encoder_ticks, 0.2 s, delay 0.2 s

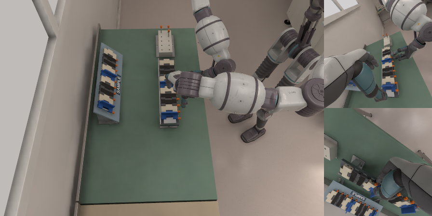R joints 96 18 -121 105 31 -90 -51, 685 -54 95, 91 -41 -4, -4 2 -100, 7, tips 22 39 153, 23 78 155, 9 54 87. L joints 93 34 -75 68 111 -77 -61, 800 126 268, 0 0 -100, 3 100 0, 94, tips 21 0 153, 30 -115 155, 6 -115 155. Torso joints 547. Base. Camera 1166 728 1282, -23 -47 -85, -91 42 1
3143,2250,672,3248,2404,1028,1470,7,22,39,153,23,78,155,9,54,87,3101,2432,1193,2821,3312,1173,1353,94,21,0,153,30,-115,155,6,-115,155,547,0,0,2048

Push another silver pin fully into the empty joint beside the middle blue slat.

3142,2250,676,3257,2409,1020,1474,7,22,39,153,23,77,155,9,54,87,3101,2432,1193,2821,3312,1173,1353,95,21,0,153,29,-115,155,6,-116,155,547,0,0,2048
